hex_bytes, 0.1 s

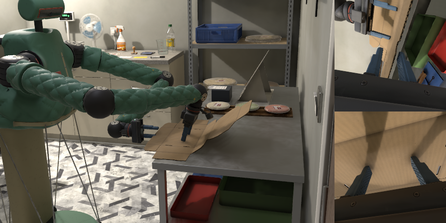R 63 649 1744, -26 96 8, -28 0 -96, 80. L -77 656 1820, 96 0 -28, -1 100 0, 30. Base. Camera 666, -1 29 96, 100 4 0

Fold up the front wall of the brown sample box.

80080080080080080045A800800800800800800BAD800800800
